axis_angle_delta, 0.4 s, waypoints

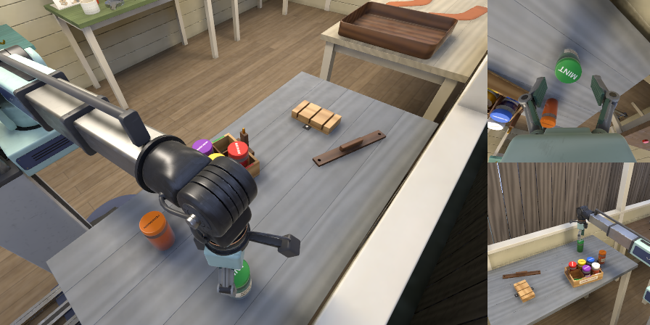R 106 -778 139, 0 1 -100, -84 -55 0, 78. Base. Camera 10 -925 621, 46 46 -76, 66 -75 -6

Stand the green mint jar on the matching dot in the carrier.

position: 0.0 0.1 -4.8; rotation: -0.67 -0.75 -0.03 0.5
base: 0.0 0.0 0.0
